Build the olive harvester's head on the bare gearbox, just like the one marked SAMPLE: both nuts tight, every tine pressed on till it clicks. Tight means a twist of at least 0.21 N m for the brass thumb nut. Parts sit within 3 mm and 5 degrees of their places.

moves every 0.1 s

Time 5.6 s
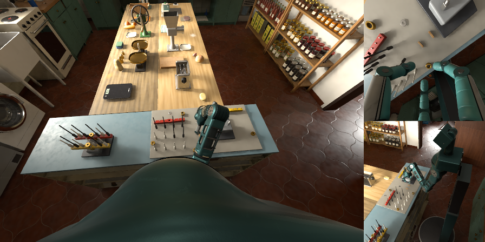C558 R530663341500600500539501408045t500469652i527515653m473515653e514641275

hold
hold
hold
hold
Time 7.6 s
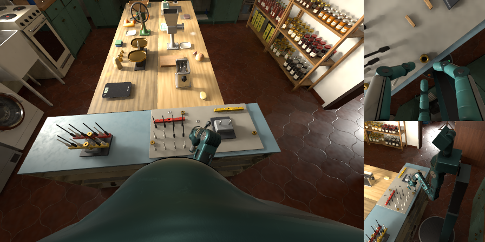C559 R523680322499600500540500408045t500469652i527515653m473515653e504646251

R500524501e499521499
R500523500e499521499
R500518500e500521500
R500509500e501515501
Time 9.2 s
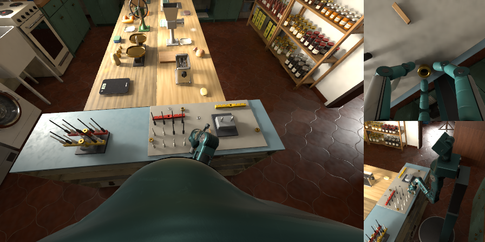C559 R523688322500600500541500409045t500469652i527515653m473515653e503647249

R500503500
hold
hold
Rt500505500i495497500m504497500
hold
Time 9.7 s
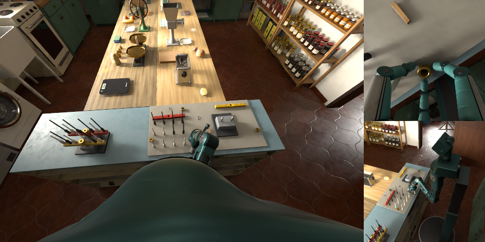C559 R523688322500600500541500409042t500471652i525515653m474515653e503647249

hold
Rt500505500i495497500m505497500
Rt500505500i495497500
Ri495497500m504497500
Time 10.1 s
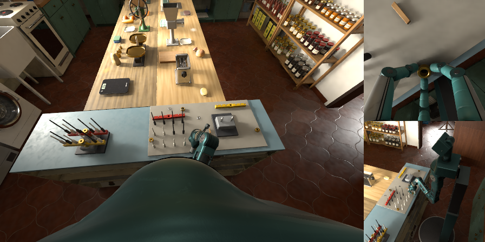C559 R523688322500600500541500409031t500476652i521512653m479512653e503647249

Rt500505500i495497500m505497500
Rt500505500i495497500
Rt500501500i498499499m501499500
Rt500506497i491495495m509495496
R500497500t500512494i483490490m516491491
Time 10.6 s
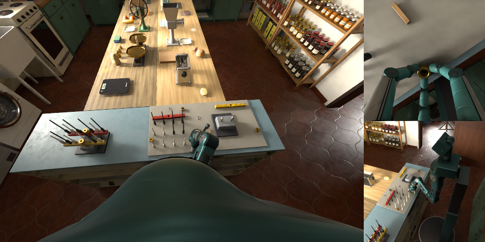C559 R523688322501600500541500409026t500479653i518510653m481511653e503647249

R500489501t500516492i479488488m521488488
R504478503
R509468506
R518465512
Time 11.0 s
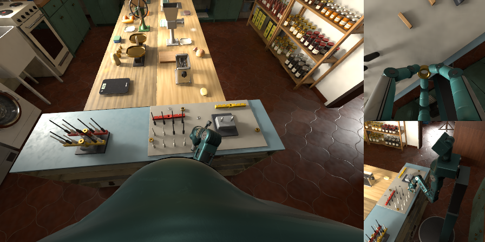C559 R525679323500600500541500409023t500481652i517510652m482510652e505647253

R527467520
R534472526
R538478529
R540483529500501500500
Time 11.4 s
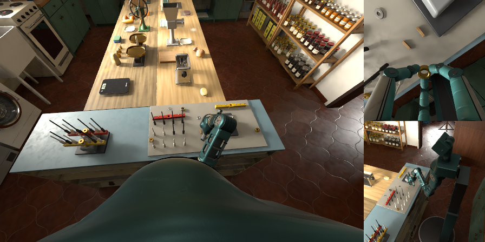C559 R539667333500600500541500409023t500481652i517510652m482510652e516643269

R542486530
R542489530
R541490530
R541490530
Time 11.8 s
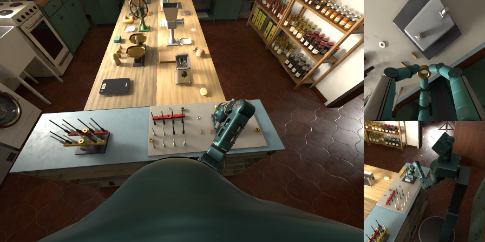C559 R557662347500600500540500408023t500481652i517510652m482510652e529633283

R542490531
R540492529
R535495526
R528500520
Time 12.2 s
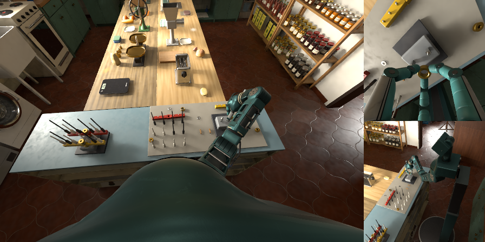C559 R574659359500600500540500408023t500481652i517510652m482510652e541620294

R518506513
R508508506
R502506502
hold
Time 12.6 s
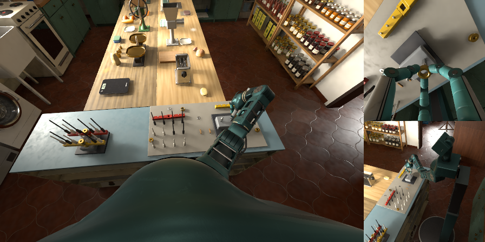C559 R579661363500600500540500408023t500481652i517510652m482510652e544615297

R500501500
hold
R500500500
hold
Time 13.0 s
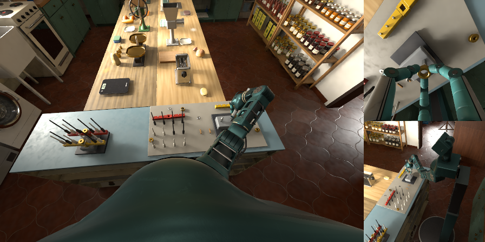C559 R579662363500600500540500408023t500481652i517510652m482510652e544615297

R500501500
R501502500
R501506500
R501512500
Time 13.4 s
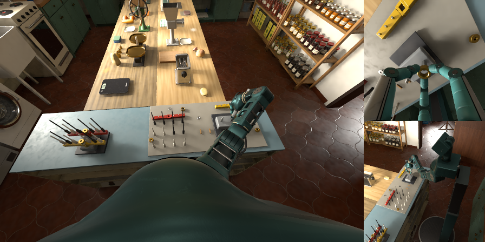C559 R579664363500600500540500408023t500481652i517510652m482510652e544615297

R500518500
R500521500
R499520500
R499516500
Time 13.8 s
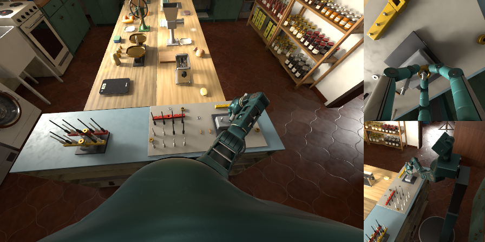C559 R579672363500600500540500408023t500481652i517510652m482510652e544616296

R500511500
R500507500
R500503500
hold
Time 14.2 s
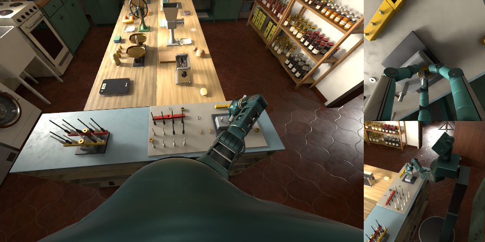C559 R579675363500600500540500408023t500481652i517510652m482510652e544616296

hold
R500500500
hold
Ri480490489m520489488
Rt500507497i489495495m511494495
R500498500t500501500i499500500m500500501
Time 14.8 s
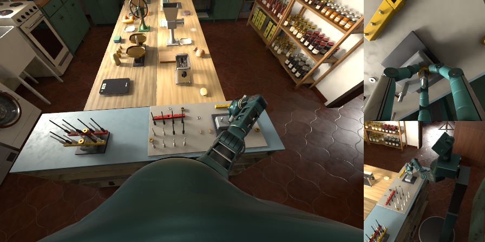C559 R579675363500600500540500408024t500480652i517510652m482510652e544616296

R499493500t500499500i501500500m499500500
R499486500t500498500i501501500m499501500
R498477501t500498499i501501499m499501499
R496468504500501500500t500498499i502501499m498501499
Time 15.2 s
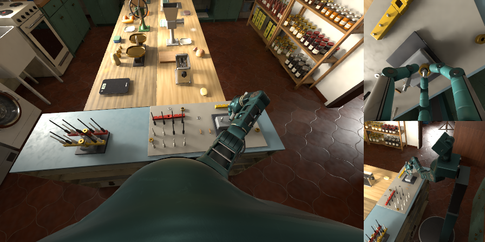C559 R579667363500600501540500408028t500478652i519511652m480512652e543616296

R488466512t500492500i508505500m493504500
R478471522499502500500t500492501
R469482531499502501500
R465495535500502500500
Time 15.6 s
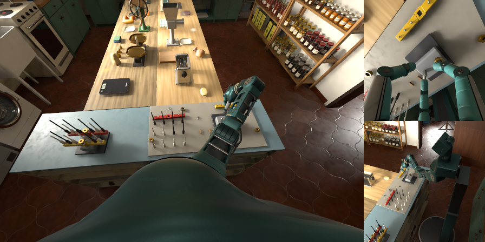C559 R569657374500600500537500407044t500470652i527515653m473515653e540612302

R463505535500503500500t500499500
R462510534500503500500t500499500
R460512531501503500500
R458513525501503500500
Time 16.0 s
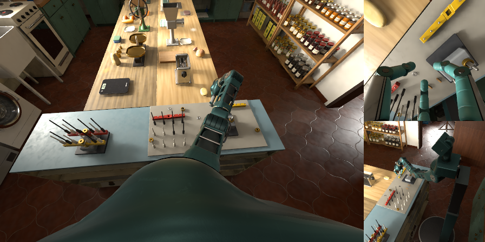C559 R552662387500600500533500406045t500469652i527516653m473516653e532608310

R455513520501503500500
R452512516
R451513511500502500500
R451513506500503500500
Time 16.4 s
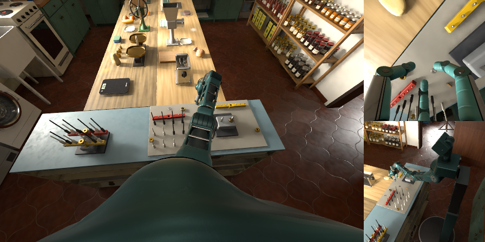C559 R531667394500600499529499404046t500469652i527516653m473516653e521610313

R449513502501503500500
R449513500501502500500
R454514498500502500500
R459514499
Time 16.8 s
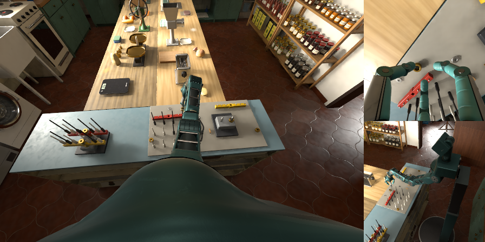C559 R511673394500600500526500403046t500469652i527516653m473516653e509616311

R470515499500501500500
R482516500
R493513500
R498507500
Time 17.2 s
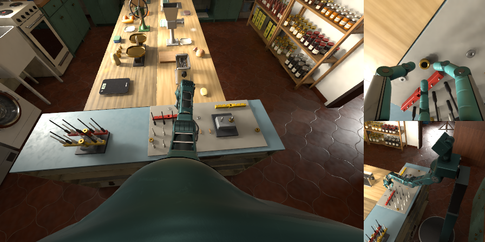C559 R504679393500600500525500403046t500469652i527516653m473516653e504617311

R500503500
hold
hold
R501504500
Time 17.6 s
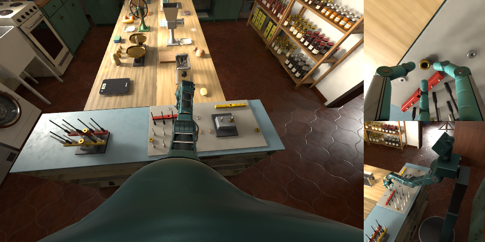C559 R504680394500600500526500403046t500469652i527516653m473516653e504617311

R501509500
R501512500500501501500
R500513500
R500513500
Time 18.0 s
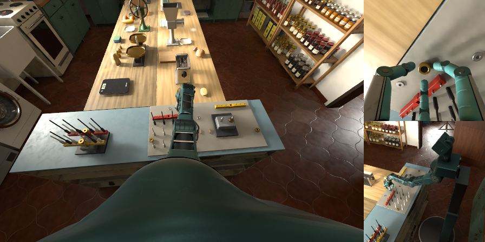C559 R504685393499600500525500403046t500469652i527516653m473516653e505616311

R500511500
R500508500
R500505500
hold
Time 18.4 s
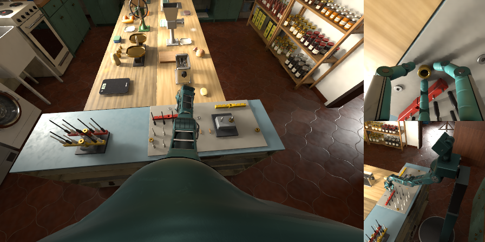C559 R504688394499600500525500403045t500469652i527516652m473516653e505615312

hold
Rt500503500i498499500m503498500
Rt500505500i496497500m505497500
hold
Rt500505500i496497500m505497500
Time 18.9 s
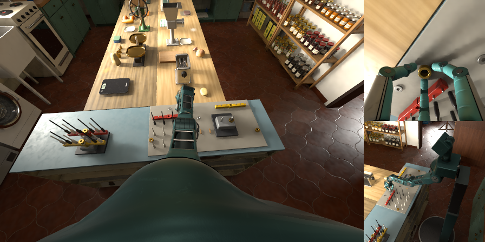C559 R504688394499600500525500403037t500473652i524514653m477513653e505615312

Rt500505500i496497500m505497500
Rt500505500i496497500m505497500
Rt500505500i496497500m505497500
Rt500505500i495497500m505497500
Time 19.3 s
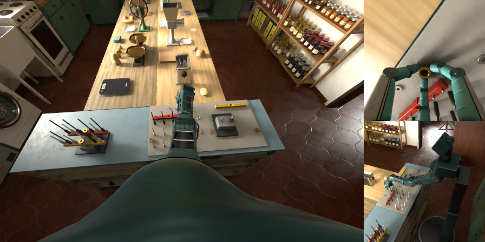C559 R504688394499600500525500403026t500479653i520511653m482511653e505615312

Rt500501500i499499499m502499499
R500501500t500506497i491495496m509495495
Rt500512494i484491491m517490490
Rt500516492i479488488m521488487
Rm520489488
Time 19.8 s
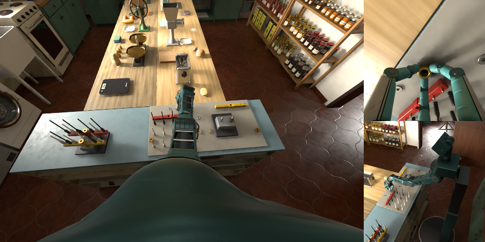C559 R504688393499600500525500403023t500480652i519511652m483510652e505615312

hold
R500498500m519489489
R503492499
R508485496
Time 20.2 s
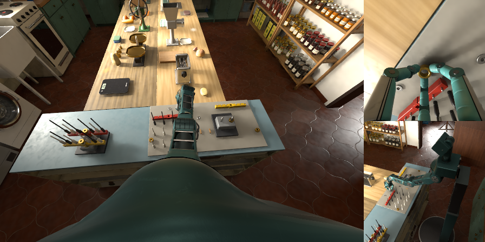C559 R504687393499600500525500403023t500481652i519511652m484510652e505616312

R519480489
R531479483
R540478479
R544478477500499500500
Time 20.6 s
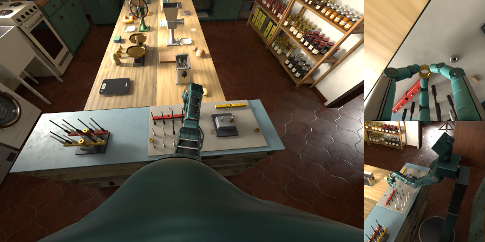C559 R516678387499600501525501403023t500481652i519511652m484509652e510623304

R545479476
R546480475
R546480476
R546480476
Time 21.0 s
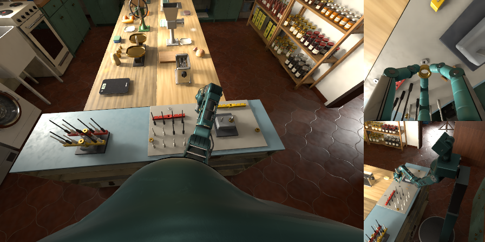C559 R536669376499600501525501403023t500481652i519511652m484509652e519627298

R546480476499500499500
R546481476
R543483478
R537488480
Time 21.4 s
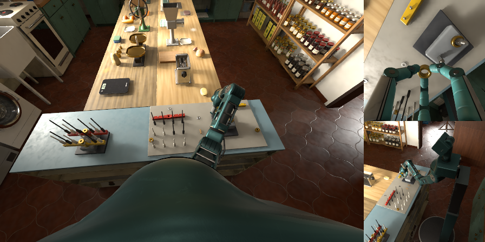C559 R555661366500600501526501403023t500481652i519511652m484509652e529626295

R526497486
R516504491
R507505496
R502504499
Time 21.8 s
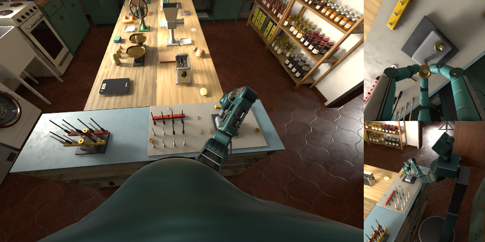C559 R563661362500600500526500403023t500481652i519511652m484509652e533625293

hold
hold
hold
R499502499
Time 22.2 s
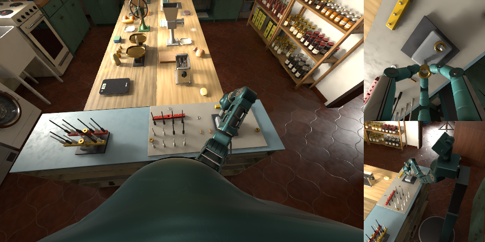C559 R563662362500600500525500403023t500481652i519511652m484509652e533625293

R498505498
R498511499
R499516500
R500519500
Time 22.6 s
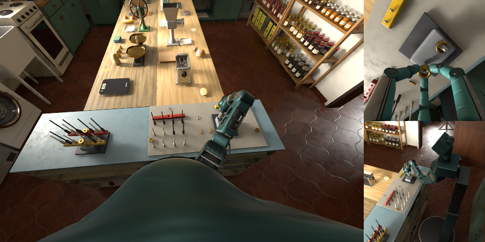C559 R563667361500600500526500403023t500481652i519511652m484509652e532627292

R500520500
R500518500
R500514500i480488489m519490490
R500509500
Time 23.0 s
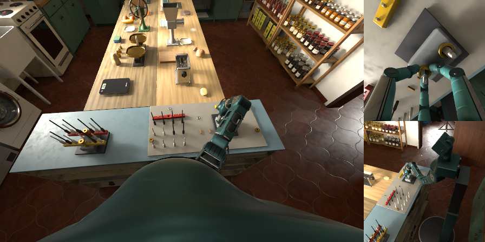C559 R563674361500600500525500403023t500480652i519511652m484509652e531628290

R500505499
R500502500
R500500500
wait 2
R500499500t500508497i490494495m510495496
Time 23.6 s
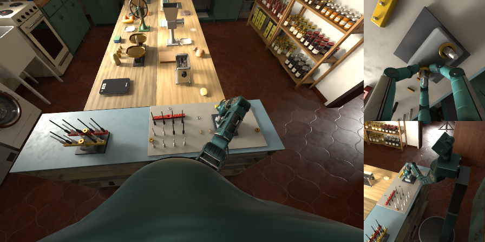C559 R563675361500600500525500403023t500480652i518511652m484509652e531628290

R499497500t500499500i499500500m501500500
R499490500i501500500m499500500
R499481500500499500500t500498500i501501500m499501500
R496471501500497500500i501501499m498501499
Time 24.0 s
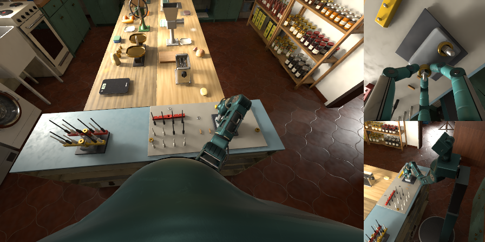C559 R563671361500600500526500403027t500478652i521512653m482510653e531628291

R490464502500495500500t500498499i502501499m498501499
R478463504499493500500t500492500i507504500m492505500
R468465507499492501500t500487500i511506500m488507500
R459471509500490501500t500488501i509505501
